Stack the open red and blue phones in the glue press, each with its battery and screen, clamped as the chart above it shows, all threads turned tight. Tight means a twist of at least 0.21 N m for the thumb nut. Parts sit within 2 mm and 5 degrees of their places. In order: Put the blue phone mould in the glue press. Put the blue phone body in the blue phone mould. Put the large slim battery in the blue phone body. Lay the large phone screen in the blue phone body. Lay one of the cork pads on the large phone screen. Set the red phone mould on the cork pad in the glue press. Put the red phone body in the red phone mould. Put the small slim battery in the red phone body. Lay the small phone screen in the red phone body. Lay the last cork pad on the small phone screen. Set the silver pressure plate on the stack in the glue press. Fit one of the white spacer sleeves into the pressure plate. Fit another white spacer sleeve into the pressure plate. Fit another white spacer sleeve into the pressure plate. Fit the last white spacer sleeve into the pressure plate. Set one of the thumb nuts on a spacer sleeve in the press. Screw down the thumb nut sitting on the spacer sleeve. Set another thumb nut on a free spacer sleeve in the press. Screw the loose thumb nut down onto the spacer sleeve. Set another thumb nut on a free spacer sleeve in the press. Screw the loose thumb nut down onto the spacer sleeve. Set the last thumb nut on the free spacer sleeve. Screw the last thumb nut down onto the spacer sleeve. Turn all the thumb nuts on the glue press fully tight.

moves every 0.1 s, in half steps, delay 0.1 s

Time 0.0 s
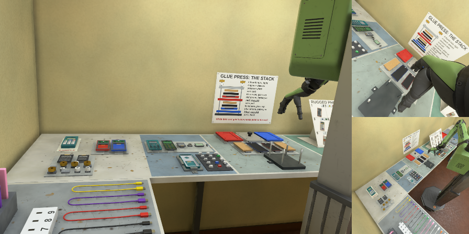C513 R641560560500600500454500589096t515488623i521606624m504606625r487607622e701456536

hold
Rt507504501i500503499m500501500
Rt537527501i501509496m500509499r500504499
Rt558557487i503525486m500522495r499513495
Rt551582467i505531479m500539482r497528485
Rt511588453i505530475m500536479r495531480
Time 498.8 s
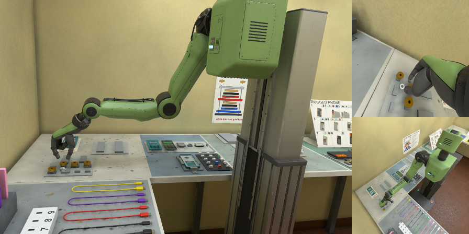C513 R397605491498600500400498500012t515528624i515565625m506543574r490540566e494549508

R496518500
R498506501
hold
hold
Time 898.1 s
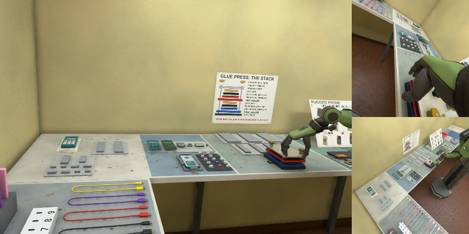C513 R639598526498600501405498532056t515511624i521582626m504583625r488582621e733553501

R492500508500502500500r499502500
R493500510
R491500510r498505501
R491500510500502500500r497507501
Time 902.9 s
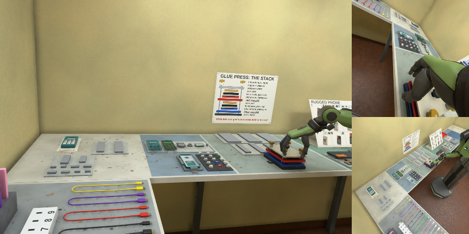C513 R638598526498600501406498533056t515511624i521582626m504583625r486584622e733553502

R494504511r481526494
R494504511498502501500r481524494
R494502511498502501500r483523495
R491502509498500501500r485522496
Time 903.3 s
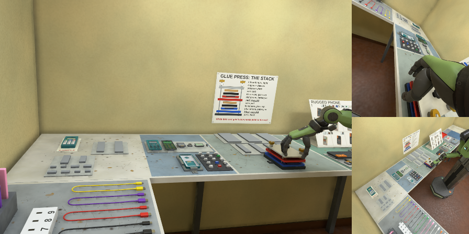C513 R638598525498600501405497531056t515511624i521582626m504583625r482587621e733553500

R488500508r487521496
R489494509r489520496
R489484509r491519497
R489474509r493518497
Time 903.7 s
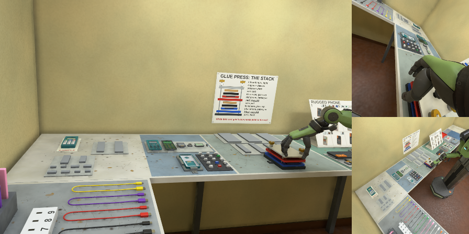C513 R638598525498600500405498531056t515511624i521582626m504583625r480588622e732553499

R491472510r494517497
R499486507r507493502
Rr512484502
R501498497r510483502
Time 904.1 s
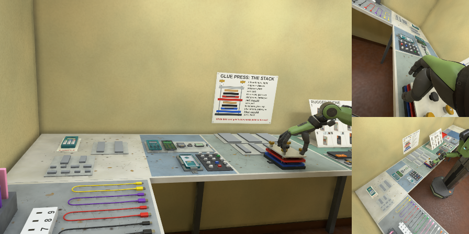C513 R636594526497600500405497531057t515511624i521582626m504583625r478600621e731553500

Rr507487500
hold
hold
R498496516499506498500t500505500i500495500m500495500r501495500
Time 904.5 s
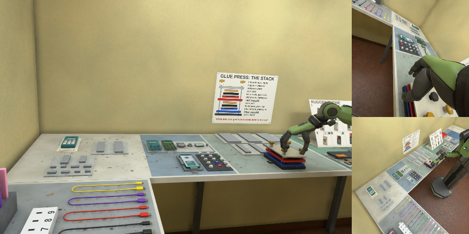C513 R637594526497600500405497531057t515511624i521582626m504583625r487584621e732553500

R497492532497514499500r500495500
R495494548496520500500i500495500m500495500r500495500
R496496559495526502500t500504500i500496500m500495500r500495500
R500498568493532503500t500504500r500496500
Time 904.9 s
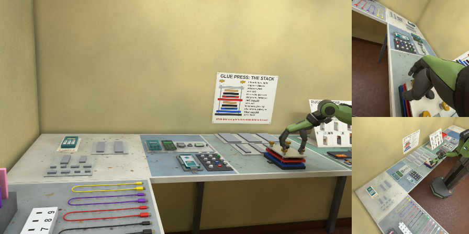C513 R636592533497600498409498542047t515516624i521577626m504577625r487578621e731554511

R507498569493534503500t500503500i500497500m500499500
R515496568495534504500t500511499i500492499m500497500
R522496565495532504500t500502500i500498500m500499500
R527498556495528504500t500499500i500502500
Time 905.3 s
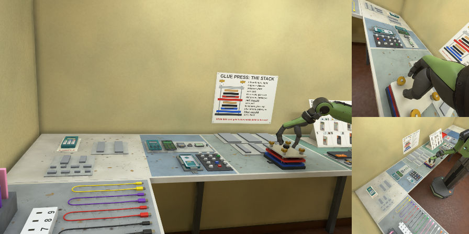C513 R638592547494600494422499563035t515523624i521570625m504574625r487575621e734550527

R530498548495526504500m500501500
R530502537497520503500
R525508526497512503500
R515516513
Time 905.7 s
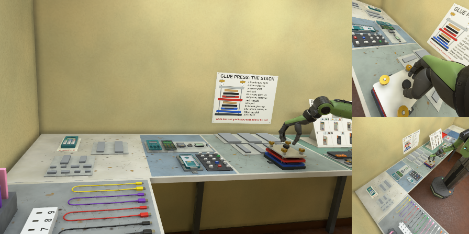C513 R644592556490599492433499575040t515520624i521574625m504574625r487575621e740544537

R506520504500498500500
R503522501
R504518498500496500500
R505510498
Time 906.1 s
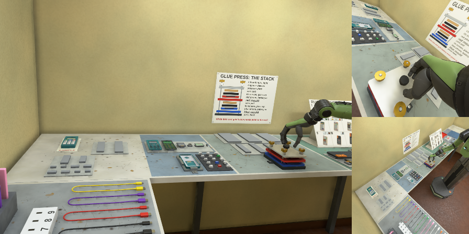C513 R645596557489599492433499574040t515519624i521574625m504574625r487575621e742544536

R508504499
R505502502
R504500505
R503500507500502500500
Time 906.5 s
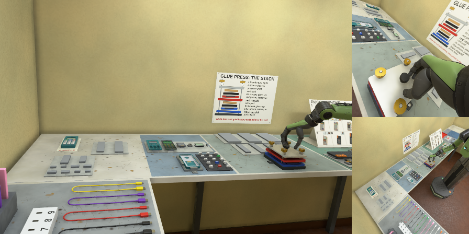C513 R646598557489599492433499574040t515519624i521575625m504574625r487575621e743543537

R502500510500504500500
R501502513500504500500
R502502514499504498500
R505500515499506498500
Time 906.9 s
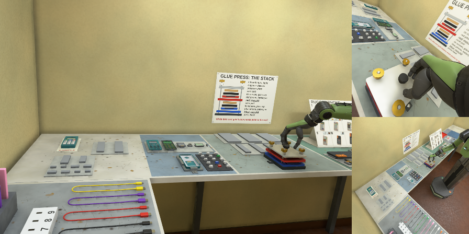C513 R646598558488599492434498575040t515519624i521575625m504574625r489574621e742543538

R507500515
R507502515
R507502515501504497500r497503501
Rr497504501
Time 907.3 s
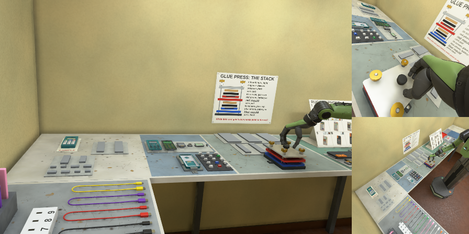C513 R646597560488599492435498576040t515519624i521575625m504574625r490572621e742543539

R509502511r497505500
hold
Rr496504500
hold
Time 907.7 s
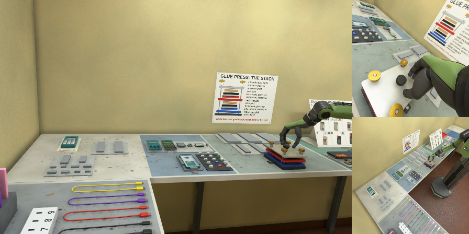C513 R646597560488599492436498577040t515519624i521575625m504574625r490575621e742543539

hold
Rr495502500
hold
hold
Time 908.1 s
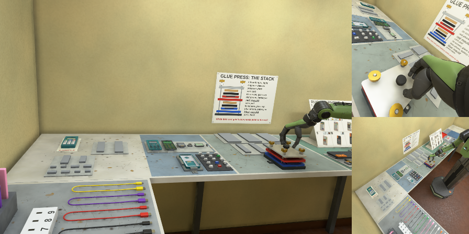C513 R646597560488599492436498576040t515519624i521575625m504574625r489576622e742543539

Rr495501500
R512504512r494500500
R513504514499504498500
R516504517
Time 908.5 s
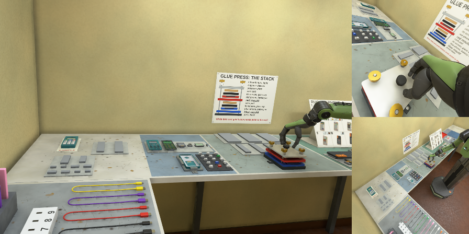C513 R645597560488599492435498576040t515519624i521575625m504574625r488577622e742542539

R519506518499506498500r495499499
R522506519r495497499
R522506519500506496500r496495499
R521506517r496492499
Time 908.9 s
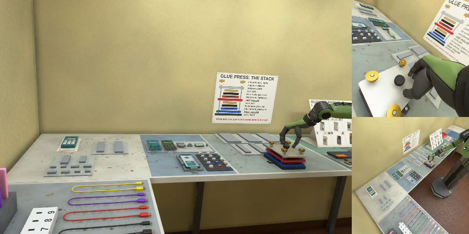C513 R647598562488599493436498577041t515519624i521575625m504574625r486584622e743541541

Rr498488499
Rr501487499
Rr502486498
R507500501499504498500r503484498
